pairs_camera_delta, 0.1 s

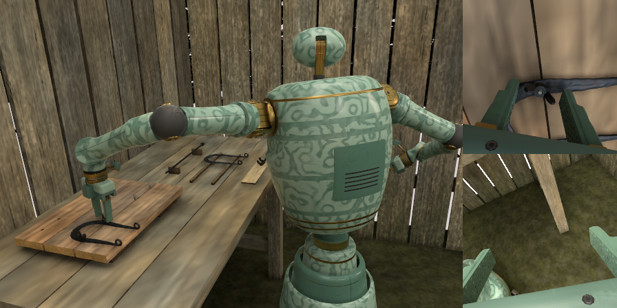R 669 83 1800, -76 43 49, 45 -20 87, 110. L -395 189 1212, 5 94 34, 76 18 -62, 48. Base. Camera 1448, -5 -94 -34

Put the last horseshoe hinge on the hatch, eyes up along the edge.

R: position x=+0 y=+0 z=+0 | L: position x=-1 y=-17 z=-6 rotation rx=+0.0 ry=-0.1 rz=+0.0 | base forward=+0 left=+0 turn_left=+0.0
